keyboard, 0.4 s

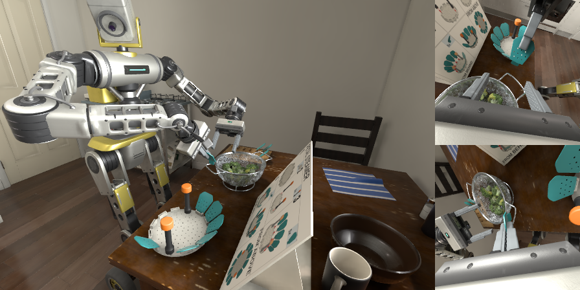R -37 287 640, 36 76 54, -44 65 -62, 1. L 26 298 729, -29 65 -70, -93 -1 38, 76. Base. Camera 484, 0 37 93, 100 -1 0

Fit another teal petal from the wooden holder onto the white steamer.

R> a68 r6 s76 e13 x1 L> d60 f23 w90 i2 q22
